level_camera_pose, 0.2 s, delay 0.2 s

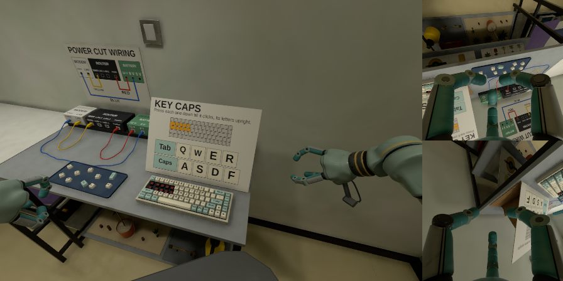R 285 404 384, -44 71 55, -84 -54 2, 56, tips 0 -36 147, 31 18 147, -31 18 146. L -443 400 262, -11 84 53, -98 1 -21, 25, tips 0 21 133, 18 -10 133, -17 -10 133. Base. Camera 535, 0 60 80, 100 0 0
R571601346456571555416446502056t500500500i500500500m500500500 L389600315489584553402501479025t500500500i500500500m500500500 B500500500

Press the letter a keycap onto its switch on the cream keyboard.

L389600316489584554402501479025 B542602404
